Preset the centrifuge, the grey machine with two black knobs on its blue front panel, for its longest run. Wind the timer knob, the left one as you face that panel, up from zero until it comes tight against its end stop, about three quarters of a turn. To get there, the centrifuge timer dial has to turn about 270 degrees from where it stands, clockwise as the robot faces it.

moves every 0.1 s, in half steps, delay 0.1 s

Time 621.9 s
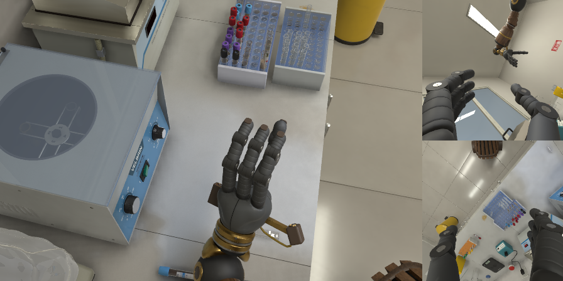C559 R569588422500600500416500446126t500425645i523574647m500574647r477574647e637559378 L516624327520428566555564554066t500543645i523459647m500459647r477459647e531617223

L468534496494518400500
L468536496502518398500
L465538492510518399500
L465540490516518401500
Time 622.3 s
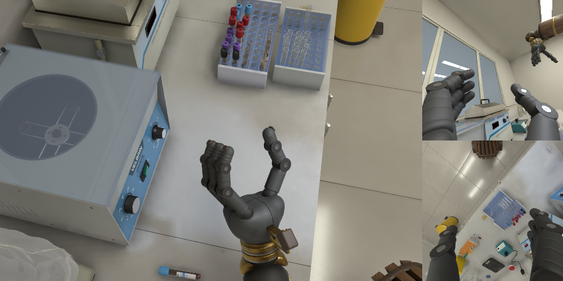C559 R569588422500600500416500446126t500425645i523574647m500574647r477574647e637559378 L507632326473430566591504542066t500543645i523459647m500459647r477459647e538625218

L467544490526516400500
L467548490532512402500
L467548490540510405500
L469552488547508409500
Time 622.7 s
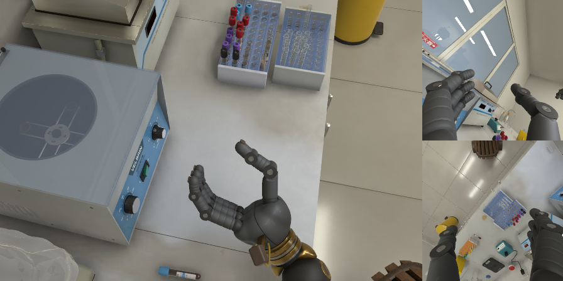C559 R569588422500600500416500446126t500425645i523574647m500574647r477574647e637559378 L499643323433451556570432524066t500543645i523459647m500459647r477459647e546635214

L467554488555504412500
L465558488559500414500
L463560488565496420500
L461562488567490424500
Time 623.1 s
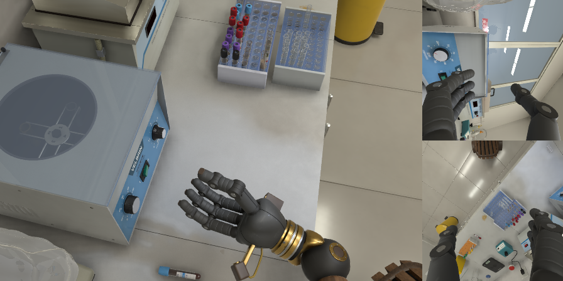C559 R569588422500600500416500446126t500425645i523574647m500574647r477574647e637559378 L490657320411480540514403482066t500543645i523459647m500459647r477459647e552645215

L463560488566486430500
L467556488562482440500
L473546490551482453500
L482534493538486466500
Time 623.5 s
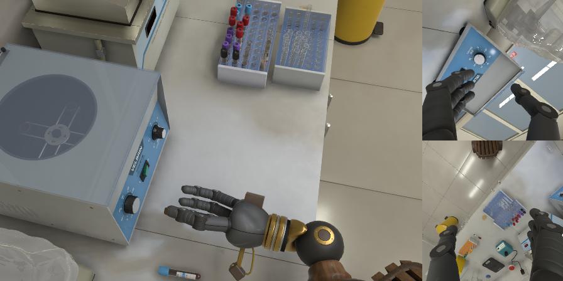C559 R569588422500600500416500446126t500425645i523574647m500574647r477574647e637559378 L483669318404507526478424439066t500543645i523459647m500459647r477459647e553651219

L492520496521492481500
L498506498507496492500
hold
hold
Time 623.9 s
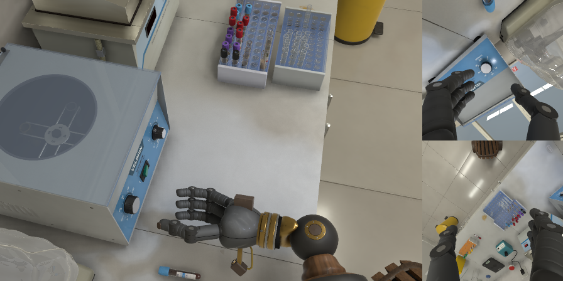C559 R569588422500600500416500446126t500425645i523574647m500574647r477574647e637559378 L482672317404514523474433430066t500543645i523459647m500459647r477459647e553652220

hold
hold
L483510509500502502500t500494500i500505500m500505500r500505500
L463522518t500490500
L451526521500502500500t500495500i500505500m500505500r500505500
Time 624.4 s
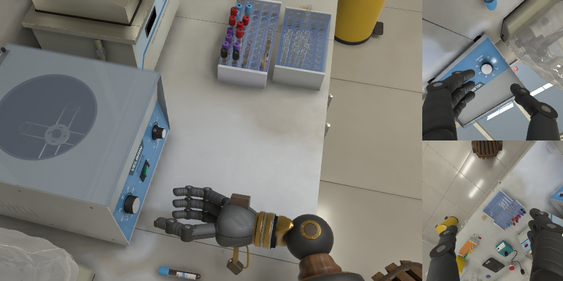C559 R569588422500600500416500446126t500425645i523574647m500574647r477574647e637559378 L479674318404513524474433431062t500541645i523461647m500461647r477461647e553653221

L445524523t500495500i500505500m500505500r500505500
L447520519500502500500t500496500i500505500m500505500r500505500
L453514515500502500500t500496499i500502499m500502499r500502499
L465506510t500489498i500505499m500505499r500505499
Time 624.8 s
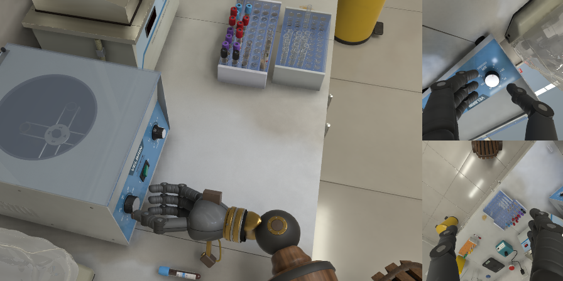C559 R569589422500600500416500446126t500425645i523574647m500574647r477574647e637559378 L466679323404513525473433431049t500534645i523467647m500467647r477467647e555662230

L476502507t500497500i500502500m500502500r500502500
L488500503t500493499i500504500m500504500r500504500
Lt500504500i500500501m500500501r500500501
Lt500504500i500499500m500499500r500499500
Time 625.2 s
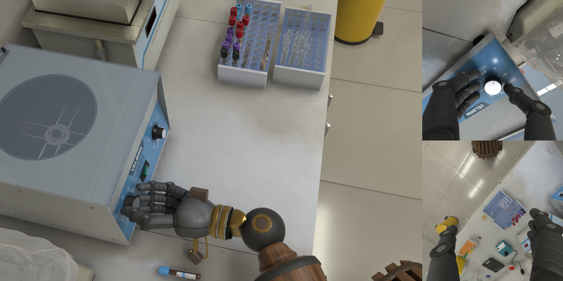C559 R569588422500600500416500446126t500425645i523574647m500574647r477574647e637559378 L463680324404513525473433431040t500528644i523470646m500470646r477470646e554663232

hold
Lt500502501
hold
Lt500492500i500509500m500509500r500509500
Lt500488500i500512500m500512500r500512500
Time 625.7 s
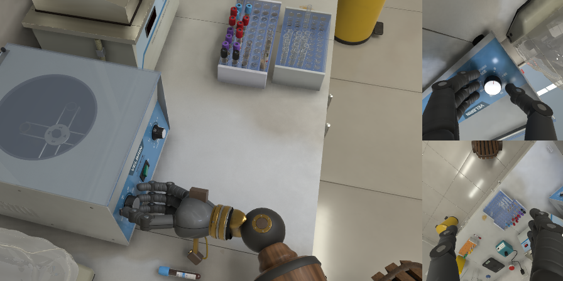C559 R569588422500600500416500446126t500425645i523574647m500574647r477574647e637559378 L463680324404513525473433431046t500532645i523469646m500469646r477469646e554663232

Lt500488500i500512500m500512500r500512500
Lt500488500i500512500m500512500r500512500
Lt500496498i500501499m500503499r500501499
Lt500486494i500503498m500508497r500503498
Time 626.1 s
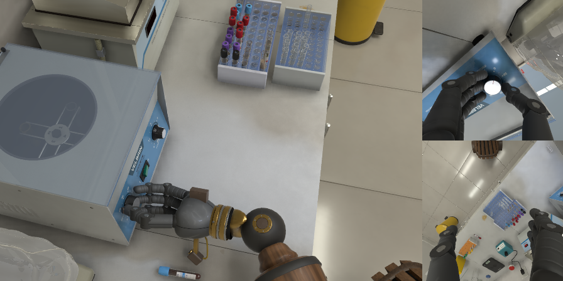C559 R569588422500600500416500446126t500425645i523574647m500574647r477574647e637559378 L463680324404513525473433431029t500524646i523483647m500477648r477483647e554663232

Lt500477489i500507496m500514494r500507496
Lt500475488i500509496m500516494r500509496
L502502500484502503500t500474488i500509497m500519494r500509497
L502502500457506511500t500475489m500520494
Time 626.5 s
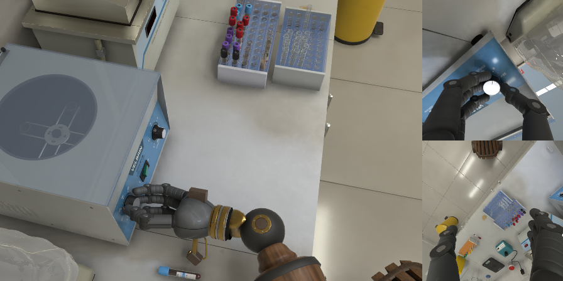C559 R569588422500600500416500446126t500425645i523574647m500574647r477574647e637559378 L462679324404513525473430434027t500521644i523490643m500476647r477491642e553662232

L504502500433510518500i500503499m500521493
L504502500415512523500i500501500m500522493r500501500
L502502500405512526500
L502502500403512526500
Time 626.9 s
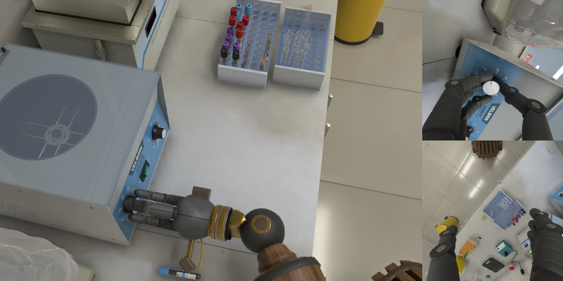C559 R569588422500600500416500446126t500425645i523574647m500574647r477574647e637559378 L462679324404514526483402488027t500520644i523491643m500475647r477493642e553662231

L502502500403514526500
L502502498404514528500
L502502498402514528500m500524492
L502502498402512528500
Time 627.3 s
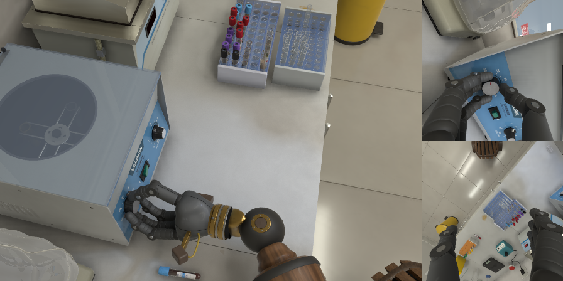C559 R569589422500600500416500446126t500425645i523574647m500574647r477574647e637559378 L462679325404514526501413549027t500520644i523491643m500475647r477493642e553662231

L502502498404512528500
L502500496404514528500
L502500496404514528500
L502498496402514528500t500478490i500502499
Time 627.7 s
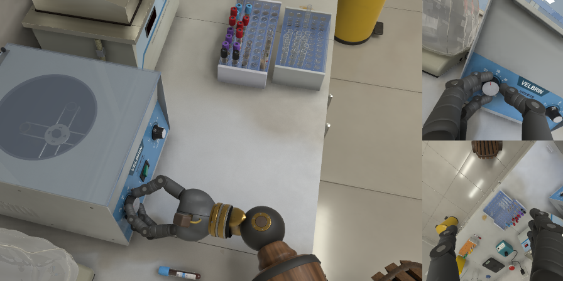C559 R569589422500600500416500446126t500425645i523574647m500574647r477574647e637559378 L463679325404514525522478595027t500520644i523492643m500475647r477494642e554663232

L502498496402514528500
L502496496404514528500
L502496496403514526500
L502494496401514526500
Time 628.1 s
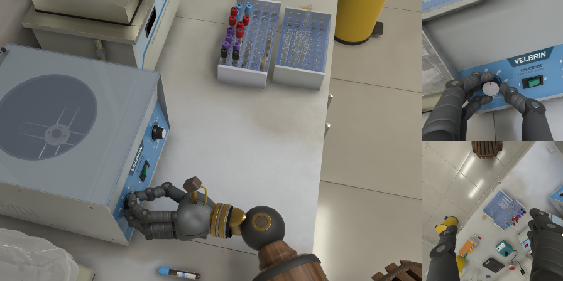C559 R569589422500600500416500446126t500425645i523574647m500574647r477574647e637559378 L463680325404514525529550582027t500520644i523493642m500475647r477494642e554663233

L502494496402516528500
L502492496404516528500
L502492498404514528500
L502492498404514528500
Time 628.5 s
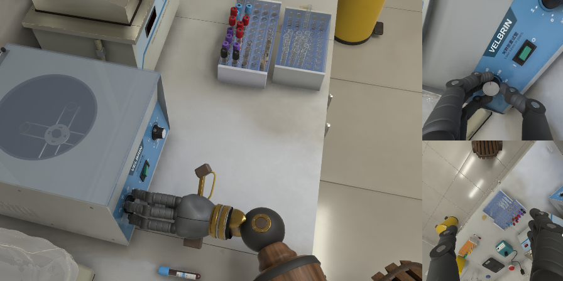C559 R569589422500600500416500446126t500425645i523574647m500574647r477574647e637559378 L463681325404514525520595524027t500520644i523493642m500475647r477494642e554663232

L502492500403514526500
L502492500403514526500
L502492500403516526500
L502492502403516526500
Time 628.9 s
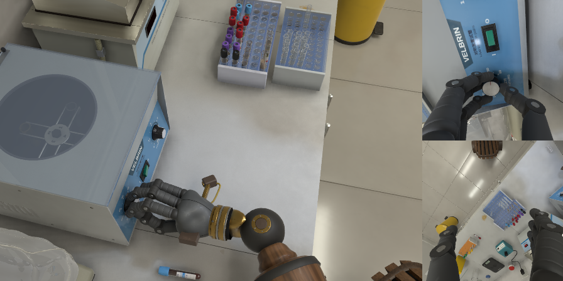C559 R569589422500600500416500446126t500425645i523574647m500574647r477574647e637559378 L462681324404514525500588453027t500520644i523493642m500475647r477494642e554663232

R504498500 L504492502411514525500
L504492504429510520500
L504494504453506513500
L504494504478504505500
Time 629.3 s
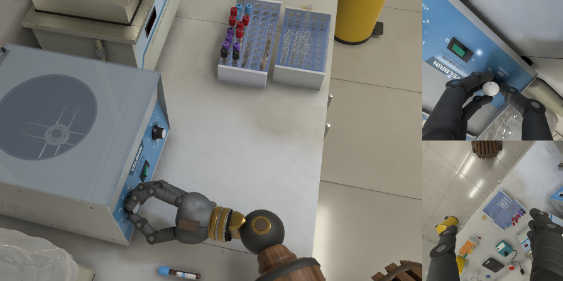C559 R569588422500600500416500446126t500425645i523574647m500574647r477574647e637559378 L462680324404514525485552416027t500520644i523493642m500475647r477495641e554663232

L504494506492502502500
Li500501500m500524491r500497501
hold
Lt500486495m500515496r500498501
L506494506t500498499i500500499m500503500r500499500
L512494503t500501500i500498500m500499500
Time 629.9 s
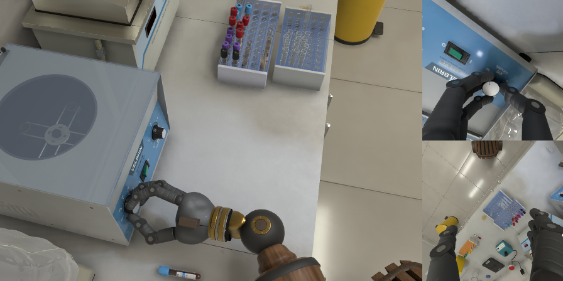C559 R569588422500600500416500446126t500425645i523574647m500574647r477574647e637559378 L462680324404514525485549414028t500520644i523493642m500475647r477496641e554663232

L520492501t500502500i500497501m500497500r500497501
L532492496t500502500i500495501m500496500r500495501
L551490489t500503499i500489502m500494500r500489502
R502498500 L569484480t500513500i500479503m500487499r500476504
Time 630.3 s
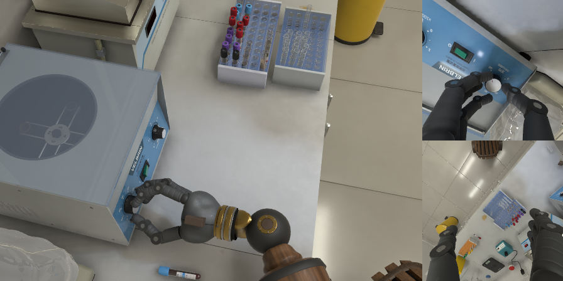C559 R569588422500600500416500446126t500425645i523574647m500574647r477574647e637559378 L467679324404513526484548414035t500525645i523489643m500472647r477493642e555661228

L579470475t500521500i500472503m500481499r500468504
L581458477i500475502m500486499r500473503
L571452480i500484501m500493500r500483501
L557452484m500499500r500492500
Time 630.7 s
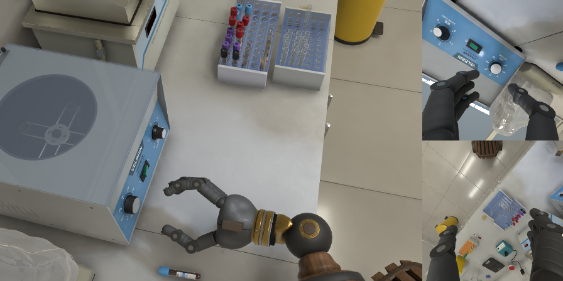C559 R569588422500600500416500446126t500425645i523574647m500574647r477574647e637560378 L483673319404513526484548414066t500540645i523464646m500457647r477464646e555655221

L537464490i500496500r500496500
L518478493i500498500
L506490496
hold
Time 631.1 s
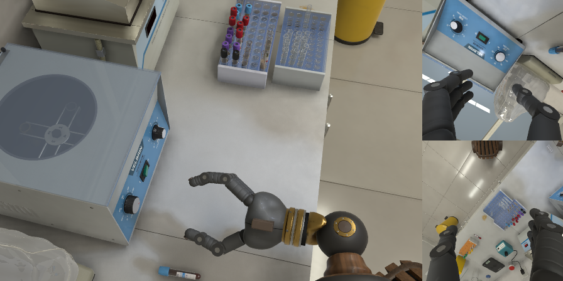C559 R569588422500600500416500446126t500425645i523574647m500574647r477574647e637560378 L492665317404513526484548414073t500546645i523456646m500455647r477456647e549644217

hold
hold
hold
hold
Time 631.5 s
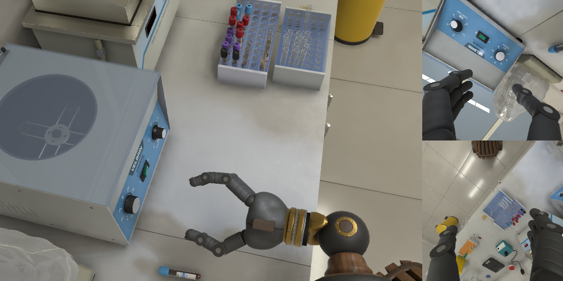C559 R569588422500600500416500446126t500425645i523574647m500574647r477574647e637560378 L492665317404513525484548414073t500546645i523456646m500455647r477456647e549644217

hold
hold
hold
hold
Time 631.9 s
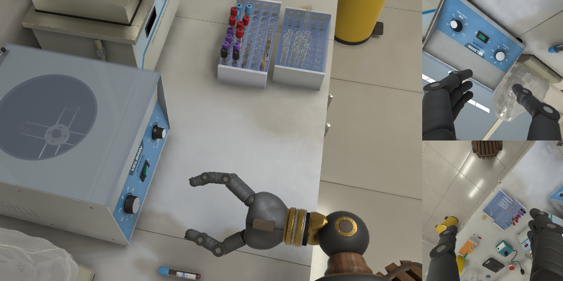C559 R569588422500600500416500446126t500425645i523574647m500574647r477574647e637560378 L492665317404513525484548414073t500546645i523456646m500455647r477456647e549644217

hold
hold
hold
hold
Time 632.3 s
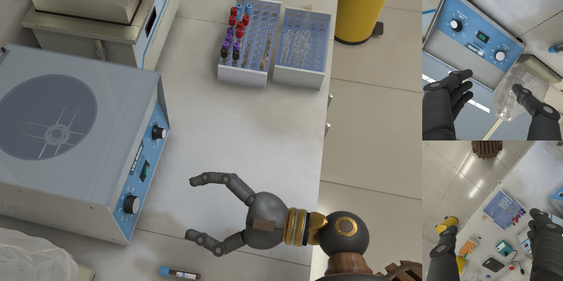C559 R569588422500600500416500446126t500425645i523574647m500574647r477574647e637560378 L492665317404513525484548414073t500546645i523456646m500455647r477456647e549644217

hold
hold
hold
hold
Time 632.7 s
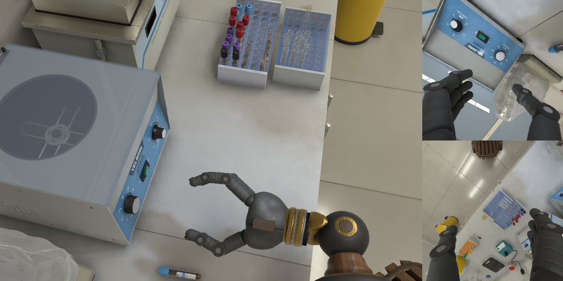C559 R569588422500600500416500446126t500425645i523574647m500574647r477574647e637560378 L492665317404513525484548414073t500546645i523456646m500455647r477456647e549644217

done
